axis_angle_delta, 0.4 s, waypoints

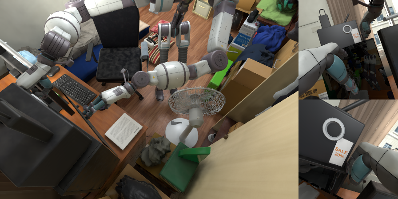R 644 -815 453, 41 -24 -88, 56 -70 45, 0, tips 30 54 100, 26 61 154, 9 54 93. L 659 -598 348, 26 -71 -66, -52 47 -71, 119, tips 21 14 152, 30 -130 154, 6 -130 154. Camera 1010 -405 1030, -48 8 -88, 15 99 1

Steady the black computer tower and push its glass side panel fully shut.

right position: 0.0 -0.2 -1.1; rotation: 0.60 0.79 -0.11 0.9; thumb: 0.1 0.1 0.0; index: 0.1 -0.9 -0.3; middle: 0.0 0.0 0.0
left position: 3.1 -2.0 -0.3; rotation: 0.06 -0.84 0.54 6.5; thumb: 0.0 0.0 0.0; index: 0.0 0.0 0.0; middle: 0.0 0.0 0.0
